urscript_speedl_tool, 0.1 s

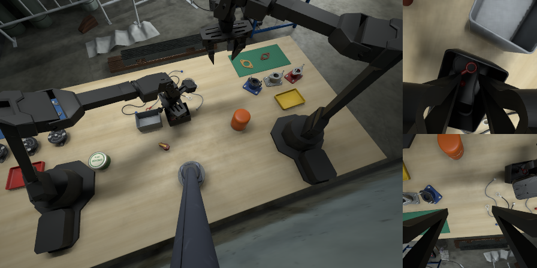R 74 408 460, 2 100 4, -97 3 -25, 66. L -119 610 355, -2 100 -1, -61 -1 79, 26. Camera 644, 0 92 39, 100 0 0

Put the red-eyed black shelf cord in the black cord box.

speedl(in_tool([0.000, 0.000, 0.000, 0.00, 0.00, 0.00]), a=5) # right
rq_move(0) # right
speedl(in_tool([0.023, -0.001, -0.001, 0.01, 0.11, 0.01]), a=5) # left
rq_move(156) # left
